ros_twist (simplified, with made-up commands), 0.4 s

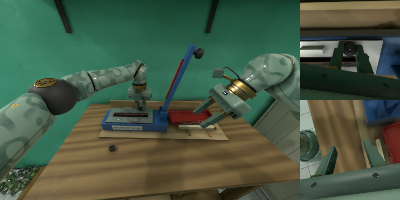R 459 -173 185, 2 58 -81, 100 -2 1, 55. L 627 60 87, 0 0 -100, -25 -97 0, 24. Base. Head 1 34. Camera 197 2 435, 83 2 -56, 2 -100 0

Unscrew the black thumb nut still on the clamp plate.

right_twist: {linear: {x: 0.000, y: 0.000, z: 0.000}, angular: {x: 0.00, y: 0.00, z: 0.00}}
right_gripper: {position: 0.055}
left_twist: {linear: {x: -0.002, y: 0.000, z: 0.000}, angular: {x: 0.00, y: 0.00, z: 2.09}}
left_gripper: {position: 0.000}
cmd_vel: {linear: {x: 0.000, y: 0.000}, angular: {z: 0.000}}
head: {pan: 0.00, tilt: 0.00}
